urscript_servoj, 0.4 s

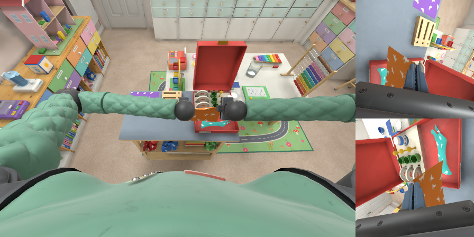R joints 66 62 -106 137 14 -73 4, 560 -243 1014, 62 -1 -79, -79 1 -62, 2. L joints 55 29 -93 128 15 -98 5, 562 -31 1013, 62 0 -79, 79 -1 62, 2. Torso joints 910. Base. Head 0 60. Camera 129 -4 1651, 49 0 -87, 0 -100 0
servoj([1.1501, 1.0902, -1.8472, 2.3977, 0.2376, -1.2774, 0.0671]) # right
rq_move(251) # right
servoj([0.9594, 0.5021, -1.6265, 2.2304, 0.2594, -1.7068, 0.0814]) # left
rq_move(251) # left
set_torso([0.910])
set_base([0.000, 0.000, 0.0000])
set_head([-0.0002, 1.0513])

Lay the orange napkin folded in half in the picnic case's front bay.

servoj([1.1598, 1.2419, -1.8552, 2.3853, 0.2378, -1.1310, -0.0038]) # right
rq_move(255) # right
servoj([0.9559, 0.3591, -1.6205, 2.1418, 0.2680, -1.7576, 0.0955]) # left
rq_move(255) # left
set_base([0.000, 0.000, 0.0002])
